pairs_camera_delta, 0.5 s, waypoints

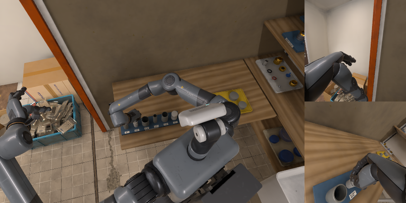R -117 116 1247, 2 50 86, 67 -65 37, 0, tips 23 42 120, 24 54 122, 6 63 125, -14 42 57. L -454 -4 755, 14 -28 95, 81 58 5, 96, tips 17 13 122, 29 -106 123, 6 -107 125, -18 -107 121. Camera 1208, -2 -51 -86

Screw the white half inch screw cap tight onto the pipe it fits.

R: position x=-2 y=-1 z=+1 rotation rx=-0.3 ry=-0.2 rz=-0.5 grip=+37 thumb thumb_x=-8 thumb_y=-25 thumb_z=+3 index index_x=+1 index_y=+16 index_z=+2 middle middle_x=+0 middle_y=+9 middle_z=-1 ring ring_x=+0 ring_y=-2 ring_z=+10 | L: position x=+2 y=+3 z=-4 rotation rx=+0.1 ry=-0.1 rz=+0.0
